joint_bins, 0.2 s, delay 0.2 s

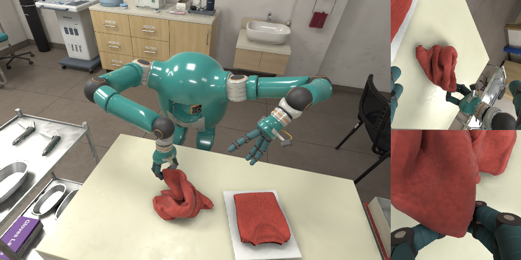R joints 132 39 -88 90 -76 82 -58, 508 19 826, 0 -1 -100, 71 -70 0, 0, tips 0 -6 141, 12 6 144, -12 8 145. L joints 126 111 -73 111 -53 61 -17, 521 283 1026, 45 -55 -71, 50 -50 71, 126, tips 0 75 145, 12 -74 147, -12 -74 147. Torso joints 319. Base. Camera 1054 224 1545, -75 -14 -64, -22 97 5

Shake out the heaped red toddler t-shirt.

136 141 136 140 127 122 132 0 128 128 128 128 128 128 128 128 128 128 128 128 128 128 128 128 255 128 128 128 128 128 128 128 128 128 128 128 128 128
